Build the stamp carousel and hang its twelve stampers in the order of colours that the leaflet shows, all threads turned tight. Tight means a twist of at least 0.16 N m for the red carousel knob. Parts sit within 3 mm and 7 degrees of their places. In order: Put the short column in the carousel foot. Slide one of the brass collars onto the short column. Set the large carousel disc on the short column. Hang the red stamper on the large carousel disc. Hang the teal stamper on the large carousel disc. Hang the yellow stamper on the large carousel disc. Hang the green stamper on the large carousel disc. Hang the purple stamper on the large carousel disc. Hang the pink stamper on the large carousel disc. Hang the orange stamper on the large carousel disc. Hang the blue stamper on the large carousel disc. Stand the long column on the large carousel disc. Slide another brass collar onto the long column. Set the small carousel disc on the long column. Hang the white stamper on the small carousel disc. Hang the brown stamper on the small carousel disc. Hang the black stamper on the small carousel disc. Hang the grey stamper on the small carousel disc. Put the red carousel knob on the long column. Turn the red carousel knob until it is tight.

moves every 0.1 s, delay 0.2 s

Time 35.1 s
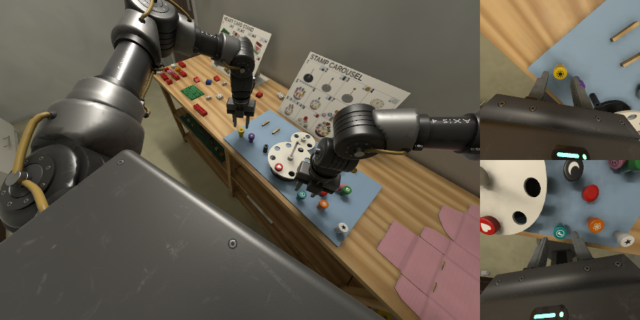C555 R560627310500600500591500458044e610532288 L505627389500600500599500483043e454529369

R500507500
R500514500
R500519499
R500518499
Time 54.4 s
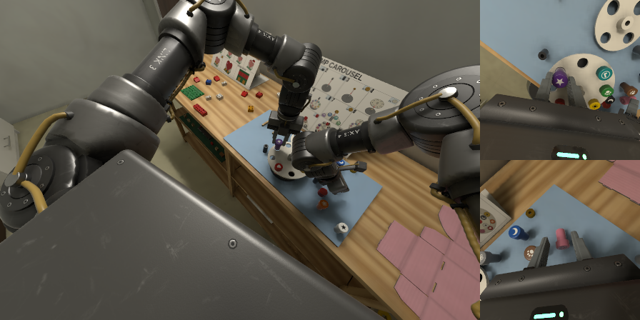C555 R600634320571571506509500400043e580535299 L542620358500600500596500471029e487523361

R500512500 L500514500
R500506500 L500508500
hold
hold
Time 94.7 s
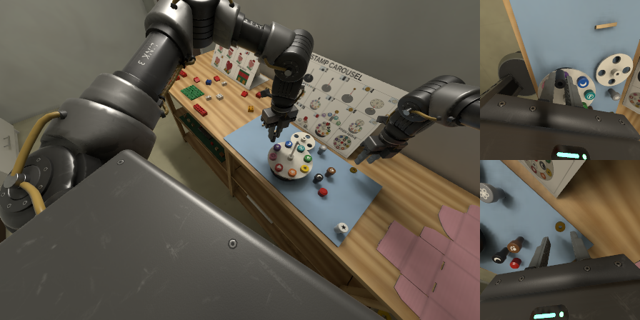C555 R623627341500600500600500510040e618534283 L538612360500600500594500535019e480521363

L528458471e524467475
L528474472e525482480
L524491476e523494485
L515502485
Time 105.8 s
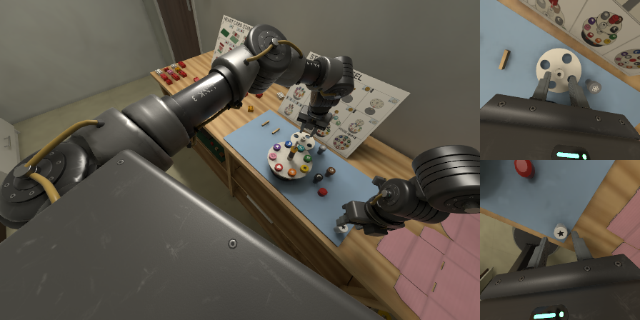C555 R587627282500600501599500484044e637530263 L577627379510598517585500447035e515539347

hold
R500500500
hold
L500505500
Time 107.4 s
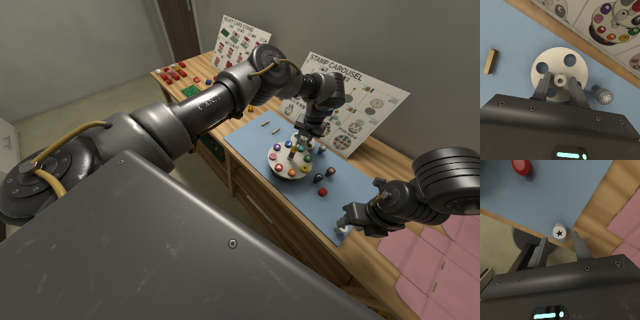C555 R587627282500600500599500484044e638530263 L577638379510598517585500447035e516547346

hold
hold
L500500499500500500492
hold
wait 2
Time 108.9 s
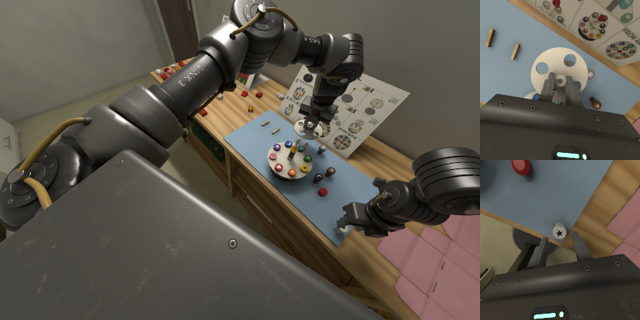C555 R587627282500600500599500484044e638530263 L573612373511598517585500447021e509529350

L471467461e474461502
L468479456e476467501
L467490455e479471499
L471498460e485480498
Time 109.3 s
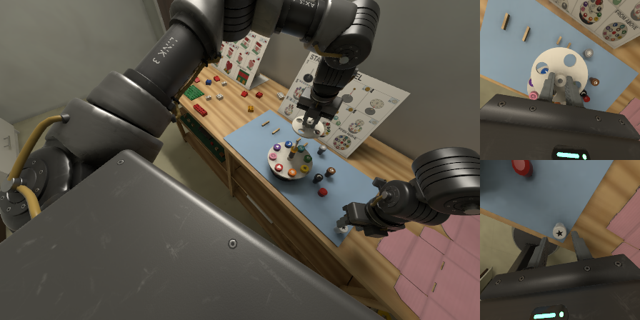C555 R587627282500600500599500484044e638530263 L564597360511598518585500447021e499514352

L477501468e490487499
L487504481
L495504492
L499504499
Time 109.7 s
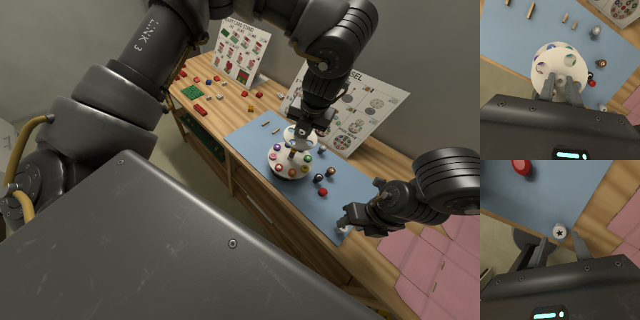C555 R587627282500600500599500484044e638530263 L554596346511598517585500447021e493506351

L500503500
hold
hold
hold
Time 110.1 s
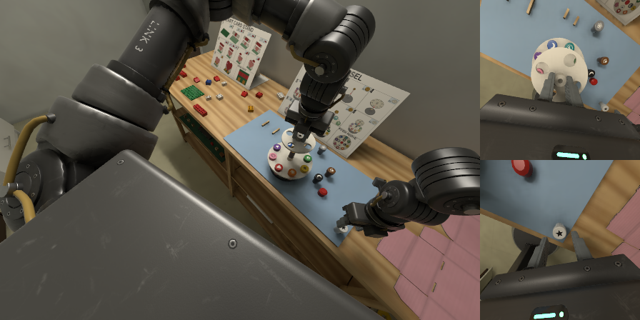C555 R587627282500600500599500484044e638530263 L553597345510598517585500447021e493506352

L501501500
L501503500
L501505500
L500505499
L500505499500500499500
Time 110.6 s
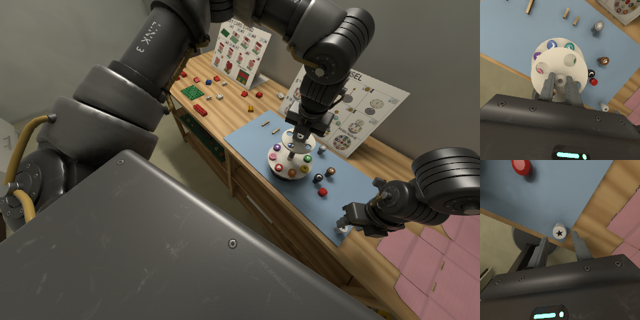C555 R587627282500600500599500484044e638530263 L553598345510598517585500447021e493507352

L499505500
L500504500
hold
hold
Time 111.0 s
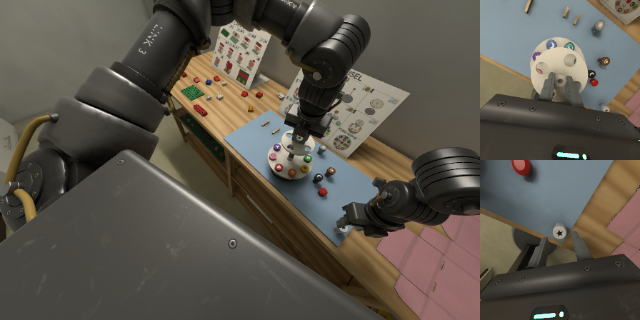C555 R587627282500600500599500484044e638530263 L553600345511598517585500447021e493508352

hold
R500507500500501500500 L500506499
R500514500 L500513499
R500520500 L500519500
R500519500 L500520500
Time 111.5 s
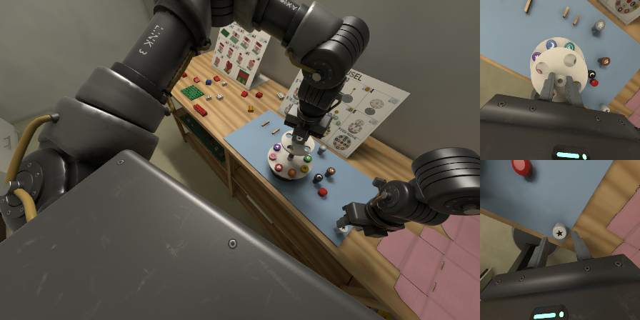C555 R587628282500600500599500484044e638531263 L554601345511598517585500447021e494509353

R501514501 L500522500
R501508501 L500513500499500501504
R499502500 L500503499500500500500
hold
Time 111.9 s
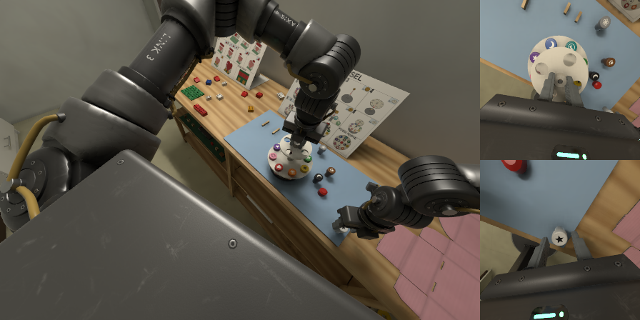C555 R587635282500600500599500483044e638537264 L553607345511598517585500447021e495513354

hold
R501500500500500500482 L500500500500500500513
hold
R500500499
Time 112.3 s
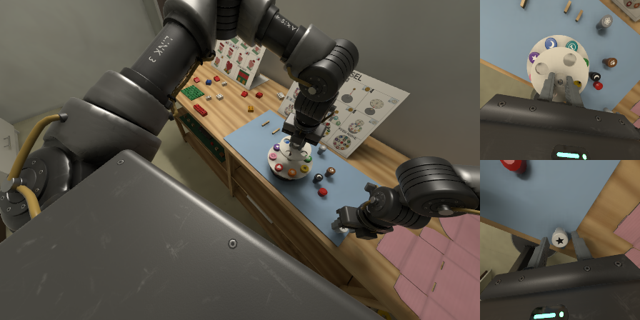C555 R587635282500600500599500483044e638538265 L554608345511598517585500447021e495514354

hold
R500500500500500500494
R500500501 L500500500
hold
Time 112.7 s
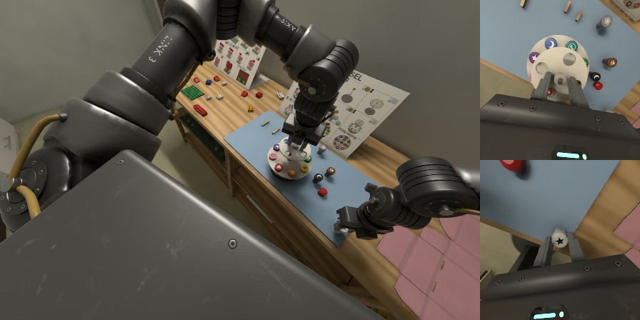C555 R587635282500600500599500483029e638538265 L553608345511598517585500447034e495514354

hold
R494493508 L499489498
R488484517 L497477498500501500500
R480473528e478474521 L496467508501503499500
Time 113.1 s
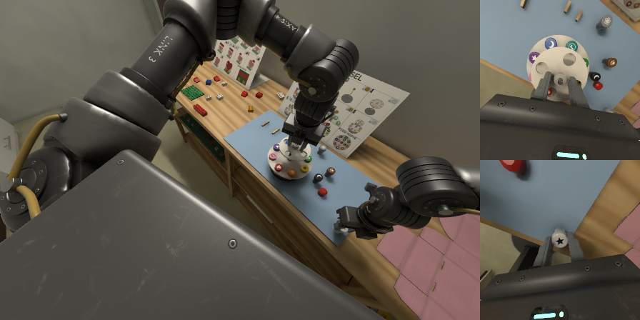C555 R587635282500600500599500483029e638538265 L553608345511598517585500447034e495514354

R474467534e472470524 L496467523502505499503
R471464539e470469524 L498479540503507498500
R470464541e467471523 L501495551503509498503
R472465540 L502508556503509497500
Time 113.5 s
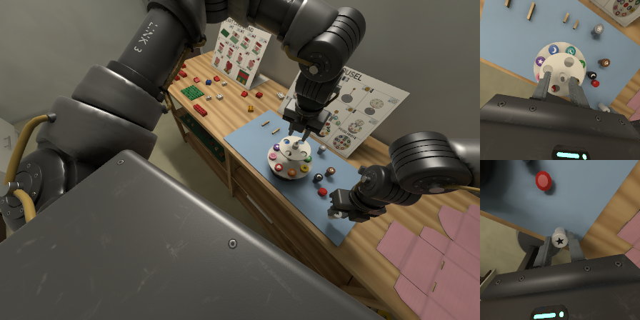C555 R581627291500600500599500483029e631530271 L552598348512598518583500444036e490507354

R472465540 L504511557503509497500e485512512
R472464539 L503511556504509497500
R471464540 L503510556504510497503
R471465540 L503510556504510496500
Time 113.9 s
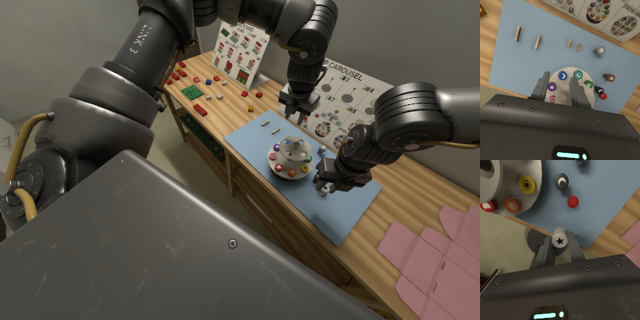C555 R570613306500600500599500483029e618519279 L553598368517597520576500435039e484510357

R470469541e456477515 L503511557503510496500
R468475544e451481516 L503511557503509496500
R468484545e449491518 L502510553503509496500
R472492540e455500517 L502508545503508496500
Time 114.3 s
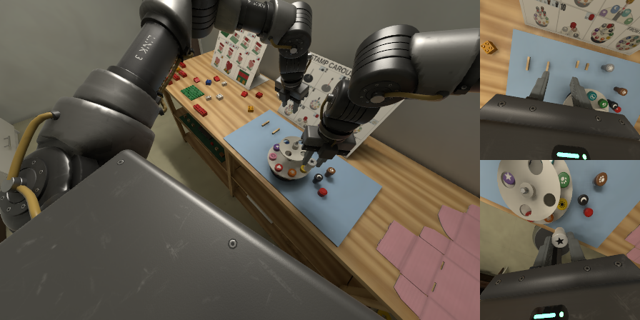C555 R557599324500600500599500483029e603511285 L554603392525595521566500425042e481516361

R478498532 L503506535503506497503
R488501518 L502505520
hold
R501501500
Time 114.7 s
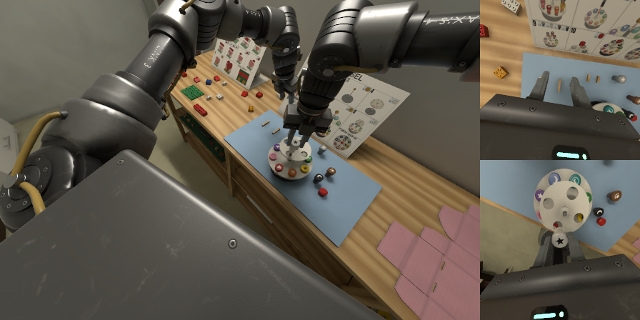C555 R547596338500600500599500483029e586509291 L555606408530593521558500419042e482522362

hold
hold
hold
hold
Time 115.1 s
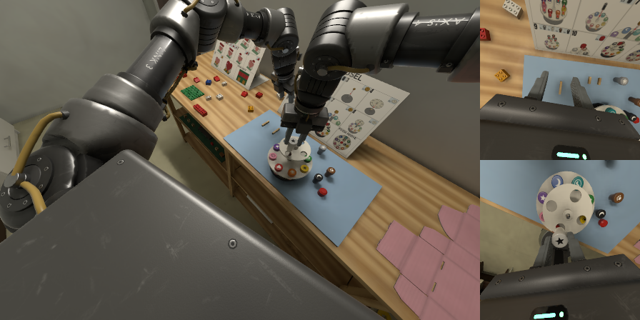C555 R546596339500600500599500483029e584510292 L555606409531593522558500419045e482523363

L501500500
hold
hold
hold
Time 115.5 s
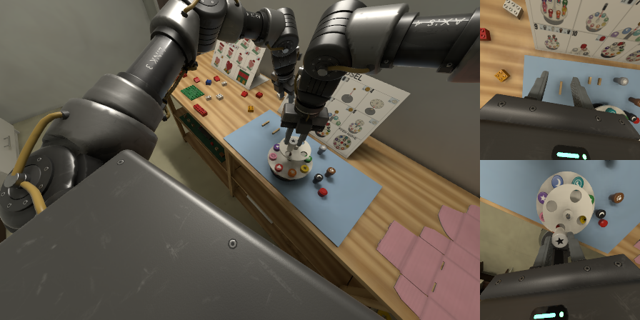C555 R546596339500600500599500483029e584510292 L555606409531593522558500419045e482523363

R500508499
R501515499
R501518499
R500516500
R499518500
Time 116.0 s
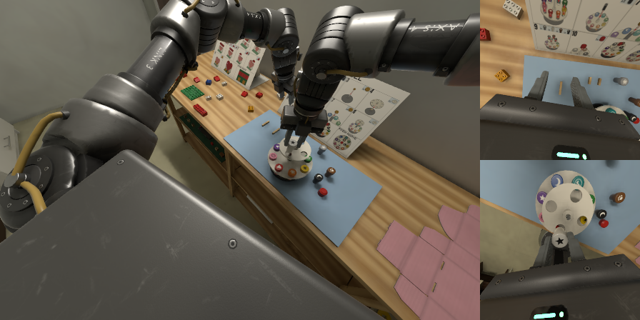C555 R547599338500600500599500483029e584511292 L555606409531593522558500419045e482524363

R498519500
R499516500
R500511501500500500510
R500505500500500500508
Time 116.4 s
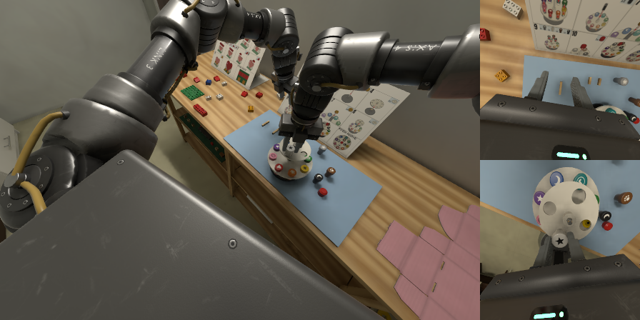C555 R546606339500600500599500483029e585516294 L555606409531593522558500419045e482523363

R500502500
hold
hold
hold
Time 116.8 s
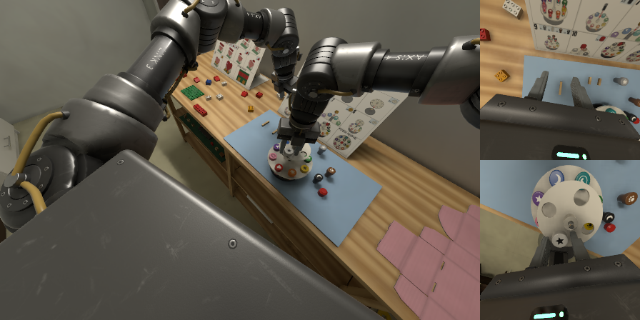C555 R546609339500600500599500483037e584518295 L555606409531593522558500419045e482523363

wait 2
R500487500
R503474500
R517467498
R533473496500500500503
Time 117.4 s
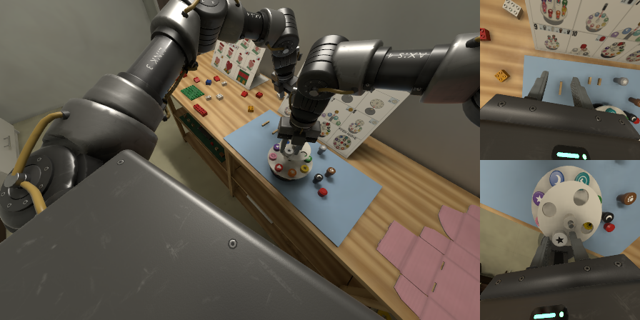C555 R546606339500600500599500483037e584517294 L555606409531593522558500419045e482523363

R548490495
R556508495
R559519495
R558522495
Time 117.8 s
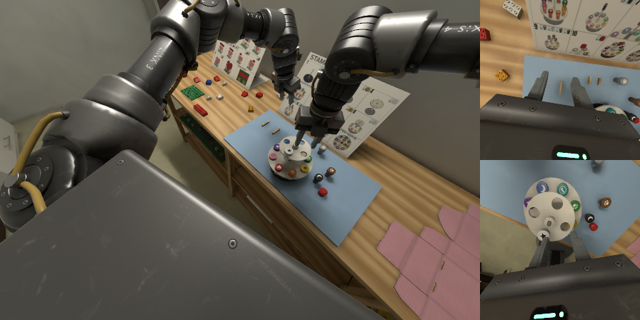C555 R559598338500600500599500483040e592511290 L555606409531593522558500419045e482524363

R556524495e532511487
R553529494500500500503
R545538495
R535545497500500500504
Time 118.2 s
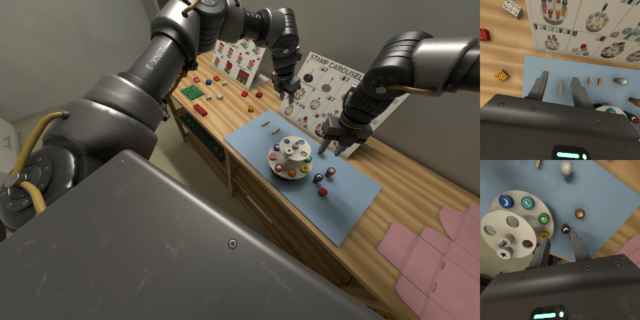C555 R581607336500600500599500483040e607515285 L555606409531593522558500419045e482523363

R524545498
R514536499
R506521499
R502510499
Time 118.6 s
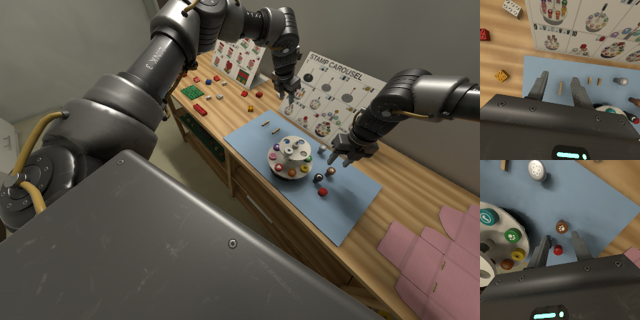C555 R594623335499600499599500483044e614525283 L555606409531593522558500419045e482523363

hold
hold
hold
R500506500
R500513500
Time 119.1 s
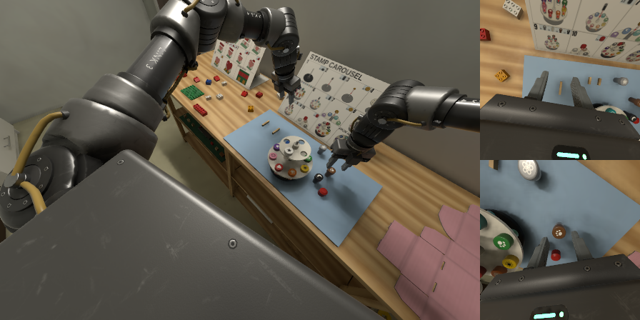C555 R595627335500600500599500483044e615529284 L555606409531593522558500419045e482523363

R499519500
R500518500
R499514500
R499508500
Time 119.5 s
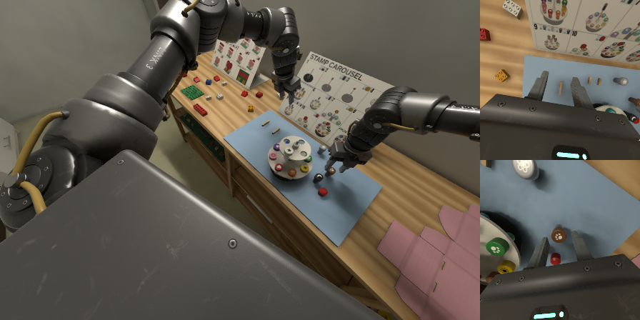C555 R595632335500600500599500483044e615531285 L555606409531593522558500419045e482523363

hold
R500500500
R500500500500500500482
hold
hold
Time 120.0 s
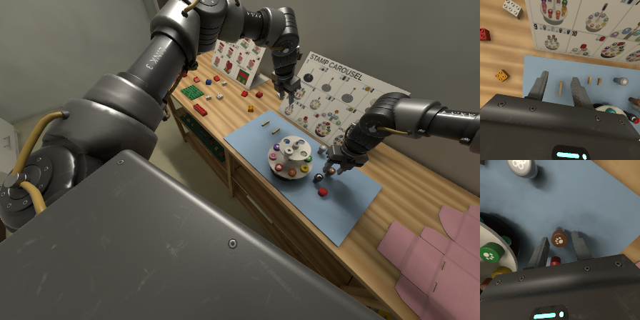C555 R595635335500600500599500483044e615534285 L555606409531593522558500419045e482523363

hold
R500500500500500499495
hold
hold
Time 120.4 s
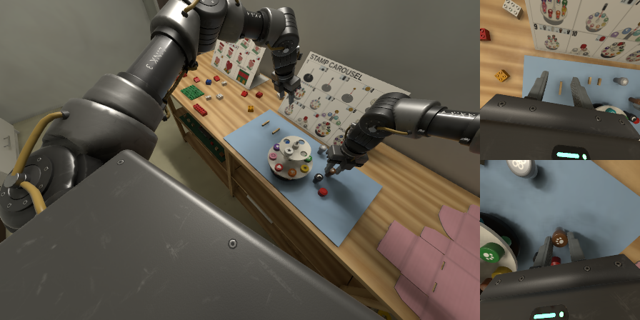C555 R595635335500600500599500483029e615534285 L555606409531593522558500419045e482523363

R495489502
R489476505
R481461509
R476454511
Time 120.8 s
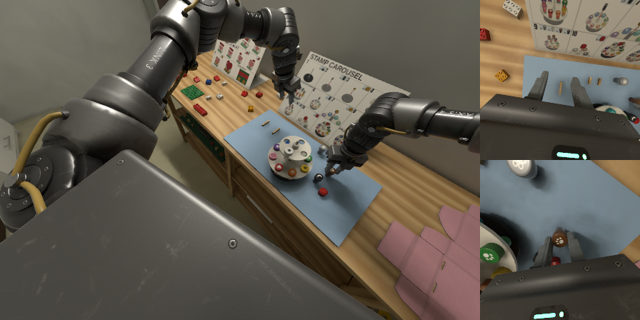C555 R594634335501600500599499483029e614534286 L555606409531593522558500419045e482523363

R473449513
R472447513
R472448514e472467504
R469451515e467469505
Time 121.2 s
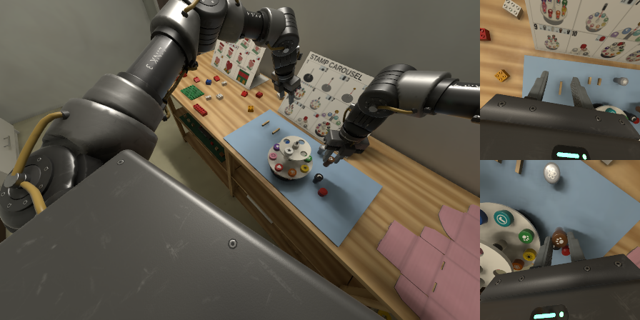C555 R586618339501600500599499484029e608524287 L555606409531593522558500419045e482523363

R462460518e460477509
R456471520e455487512
R459485520
R467496517
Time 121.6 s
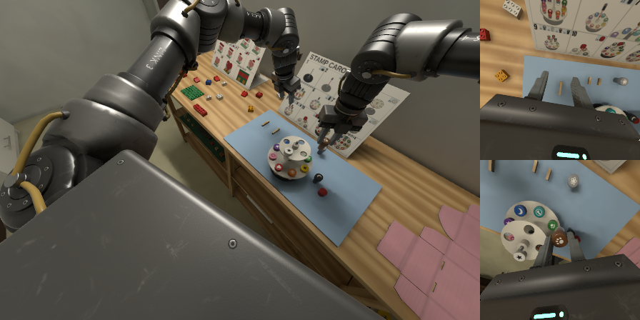C555 R574600345500600500599500483029e596513289 L555606409531593522558500419045e482523363

R481501510
R492502504
hold
hold
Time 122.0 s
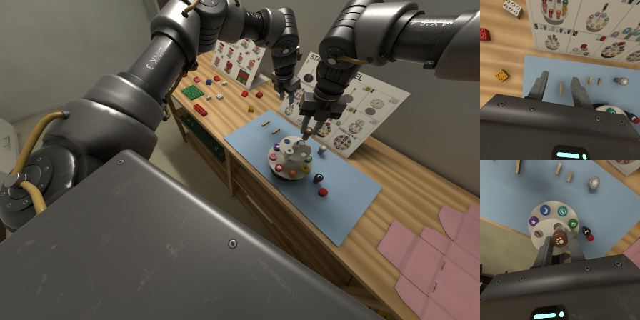C555 R561596351501600499599499484029e582513293 L555606409531593522558500419045e482523363

hold
hold
R500508499
R500515499
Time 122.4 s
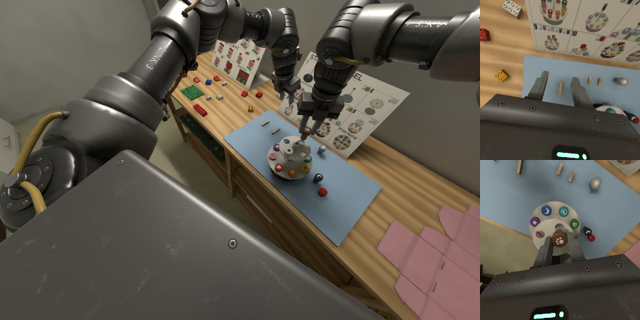C555 R560596351500600500599500483029e581513294 L555606409531593522558500419045e482523363

R500518499500500501500
R500516500
R500517500
R500519500
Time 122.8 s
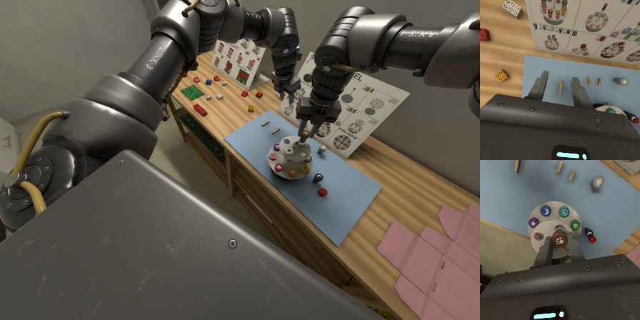C555 R560601351500600500599500484029e582516295 L555606409531593522558500419045e482523363

R500516500
R500511500500500500510
R500505500500500500508
hold
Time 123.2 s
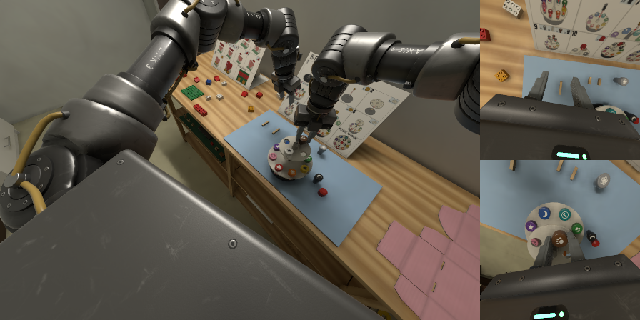C555 R560608351500600500599500483029e583520296 L555606409531593522558500419045e482523363

hold
hold
hold
R501487500
R504475499501499500500
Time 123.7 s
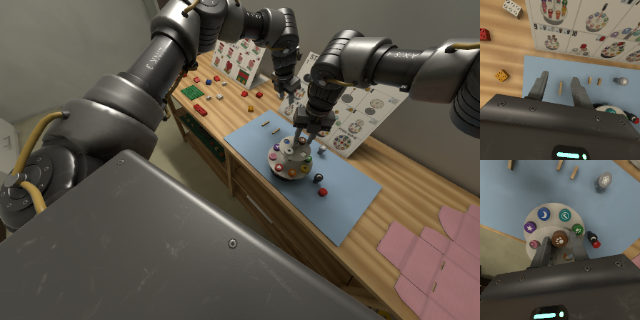C555 R560609351500600500599500483037e583521296 L555606409531593522558500419045e482523363

R516473493501495500503
R528483483500491500500
R534493468499488500500
R532501456500487500500
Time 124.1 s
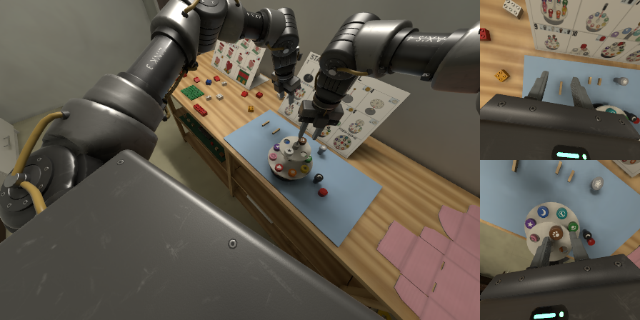C555 R564601350500600500599500487039e586516294 L555606409531593522558500419045e482523363

R527515453500486500500
R522532459500486500503
R515548472499487500500e525523495
R510555484499488500500e514528502
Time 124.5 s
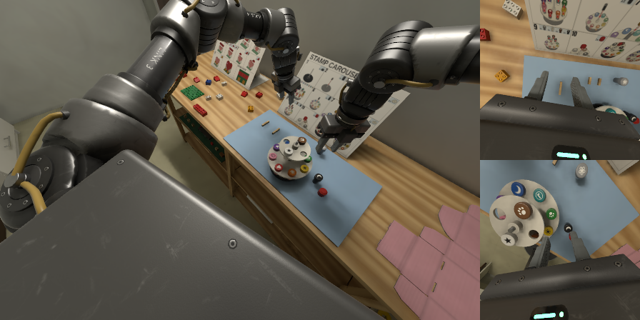C555 R575604335500600501600500505043e604511285 L555606409531593522558500419045e482523363

R506551492499490500500
R504540494500492500500
R502524496
hold
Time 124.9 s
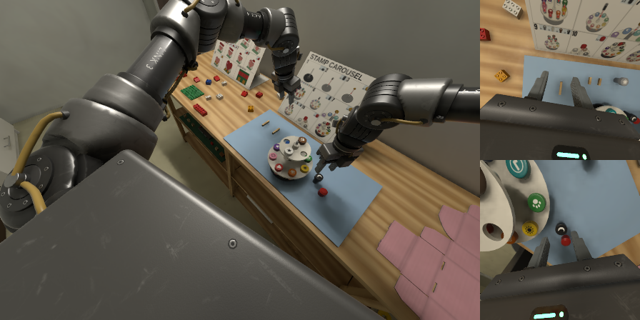C555 R580623328500600499598500520043e611521284 L555606409531593522558500419045e482523363

R500502500
hold
hold
hold
